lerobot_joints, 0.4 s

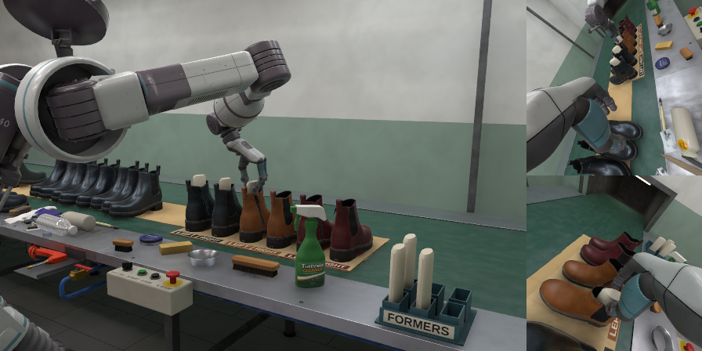R joints 135 21 -117 97 82 -95 154, 756 -71 950, 9 7 -99, 20 -98 -5, 23, tips 22 35 153, 30 78 155, 6 78 154. L joints 117 116 -81 128 108 -57 -44, 444 539 1062, 20 17 -96, -67 74 -1, 60, tips 21 -17 153, 30 -98 155, 6 -98 154. Torso joints 423. Base. Camera -403 -1236 1253, 71 68 -16, 69 -72 1
{"right_j1.pos": 134.6, "right_j2.pos": 20.8, "right_j3.pos": -117.3, "right_j4.pos": 97.3, "right_j5.pos": 82.1, "right_j6.pos": -95.0, "right_j7.pos": 154.2, "right_grip.pos": 19, "right_thumb_x.pos": 21.7, "right_thumb_y.pos": 35.4, "right_thumb_z.pos": 153.0, "right_index_x.pos": 29.5, "right_index_y.pos": 78.4, "right_index_z.pos": 155.1, "right_middle_x.pos": 6.1, "right_middle_y.pos": 78.3, "right_middle_z.pos": 154.1, "left_j1.pos": 117.4, "left_j2.pos": 115.7, "left_j3.pos": -81.5, "left_j4.pos": 127.6, "left_j5.pos": 107.6, "left_j6.pos": -57.4, "left_j7.pos": -43.8, "left_grip.pos": 51, "left_thumb_x.pos": 21.4, "left_thumb_y.pos": -17.5, "left_thumb_z.pos": 153.1, "left_index_x.pos": 29.6, "left_index_y.pos": -98.0, "left_index_z.pos": 154.8, "left_middle_x.pos": 5.8, "left_middle_y.pos": -98.4, "left_middle_z.pos": 154.3, "t1.pos": 423.1, "forward.pos": 0.0, "left.pos": 0.0, "turn_left.pos": 0.0}

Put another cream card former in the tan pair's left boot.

{"right_j1.pos": 134.7, "right_j2.pos": 20.8, "right_j3.pos": -117.2, "right_j4.pos": 97.4, "right_j5.pos": 82.3, "right_j6.pos": -95.2, "right_j7.pos": 154.1, "right_grip.pos": 22, "right_thumb_x.pos": 22.0, "right_thumb_y.pos": 33.0, "right_thumb_z.pos": 153.3, "right_index_x.pos": 29.6, "right_index_y.pos": 80.6, "right_index_z.pos": 155.4, "right_middle_x.pos": 6.1, "right_middle_y.pos": 80.6, "right_middle_z.pos": 154.3, "left_j1.pos": 117.4, "left_j2.pos": 115.7, "left_j3.pos": -81.4, "left_j4.pos": 127.6, "left_j5.pos": 107.6, "left_j6.pos": -57.4, "left_j7.pos": -43.8, "left_grip.pos": 51, "left_thumb_x.pos": 21.3, "left_thumb_y.pos": -17.3, "left_thumb_z.pos": 153.2, "left_index_x.pos": 29.5, "left_index_y.pos": -97.7, "left_index_z.pos": 154.9, "left_middle_x.pos": 5.9, "left_middle_y.pos": -98.4, "left_middle_z.pos": 154.0, "t1.pos": 423.1, "forward.pos": 0.2, "left.pos": 0.0, "turn_left.pos": 0.0}
